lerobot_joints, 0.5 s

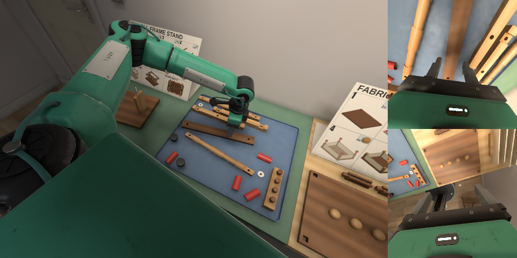R joints 116 65 -93 119 -70 103 -125, 462 -320 387, 0 0 -100, 0 -100 0, 110. L joints 86 39 -109 100 -97 71 -7, 568 185 60, -1 1 -100, 94 33 0, 54. Torso joints 667. Base. Head 37 53. Camera 115 44 650, 48 36 -80, 60 -80 0
{"right_j1.pos": 116.1, "right_j2.pos": 65.2, "right_j3.pos": -92.7, "right_j4.pos": 118.5, "right_j5.pos": -70.2, "right_j6.pos": 102.9, "right_j7.pos": -124.6, "right_grip.pos": 100, "left_j1.pos": 86.2, "left_j2.pos": 38.6, "left_j3.pos": -108.6, "left_j4.pos": 100.5, "left_j5.pos": -97.3, "left_j6.pos": 70.7, "left_j7.pos": -7.0, "left_grip.pos": 49, "t1.pos": 667.0, "forward.pos": 0.0, "left.pos": 0.0, "turn_left.pos": 0.0, "pan.pos": 36.6, "tilt.pos": 52.8}

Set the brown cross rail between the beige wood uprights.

{"right_j1.pos": 116.0, "right_j2.pos": 65.2, "right_j3.pos": -92.7, "right_j4.pos": 118.5, "right_j5.pos": -70.2, "right_j6.pos": 102.9, "right_j7.pos": -124.7, "right_grip.pos": 100, "left_j1.pos": 85.1, "left_j2.pos": 44.0, "left_j3.pos": -109.6, "left_j4.pos": 103.0, "left_j5.pos": -99.3, "left_j6.pos": 68.9, "left_j7.pos": -9.5, "left_grip.pos": 49, "t1.pos": 667.0, "forward.pos": 0.0, "left.pos": 0.0, "turn_left.pos": 0.0, "pan.pos": 36.5, "tilt.pos": 52.8}
